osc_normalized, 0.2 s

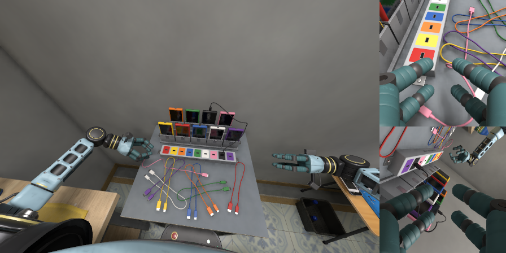R 410 -311 150, 10 97 -21, -58 23 78, 21, tips 19 -18 131, 19 19 131, -19 18 131, -19 -18 131. L 420 246 86, 13 -82 -56, -99 -16 0, 20, tips 19 18 131, 19 -18 131, -19 -18 131, -19 18 131. Base. Camera 131 9 621, 66 8 -75, 13 -99 0

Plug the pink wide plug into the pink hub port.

[0.000, 0.000, 0.000, 0.000, 0.000, 0.000, 0.63, 0.000, 0.000, 0.000, 0.000, 0.000, 0.000, 0.000, 0.000, 0.000, 0.000, 0.000, 0.000, 0.000, 0.000, 0.000, 0.000, 0.000, 0.000, 0.63, 0.000, 0.000, 0.000, 0.000, 0.000, 0.000, 0.000, 0.000, 0.000, 0.000, 0.000, 0.000, 0.000, 0.000, 0.000]
